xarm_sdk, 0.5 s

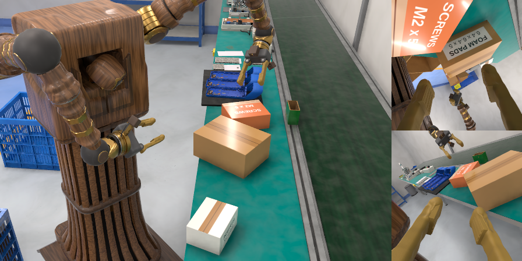R 317 52 156, -17 97 -16, 75 2 -66, 40. L 270 505 169, 38 -70 -60, 92 29 26, 67. Camera 1164 -498 772, -65 55 -52, 64 77 1
right.set_servo_cartesian([317.0, 52.0, 155.6, -103.2, -47.3, 19.5])
right.set_gripper_position(339)
left.set_servo_cartesian([270.5, 504.5, 169.2, 157.0, 49.2, 89.5])
left.set_gripper_position(569)

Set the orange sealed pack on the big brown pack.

right.set_servo_cartesian([259.0, 126.0, 110.6, -101.6, -37.5, 16.5])
right.set_gripper_position(219)
left.set_servo_cartesian([296.3, 545.6, 131.9, 155.3, 32.7, 72.0])
left.set_gripper_position(509)
